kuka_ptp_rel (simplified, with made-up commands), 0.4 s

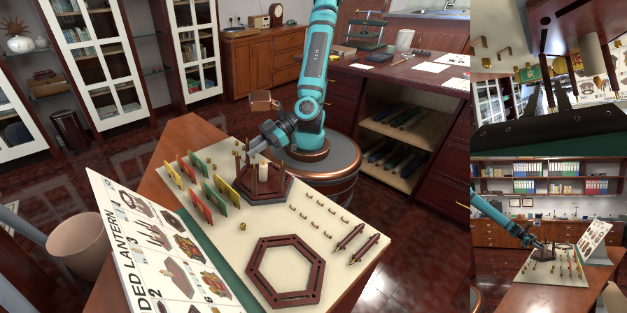R joints -20 0 131 -95 44 124, 692 68 102, 78 -45 -43, 50 87 0, 25. Base. Camera 1198 474 546, -59 -55 -58, -65 76 -5

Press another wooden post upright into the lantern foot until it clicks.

PTP_REL {A1 -0.44, A2 -0.43, A3 0.19, A4 0.57, A5 0.30, A6 -0.39}
GRIP(27.7)
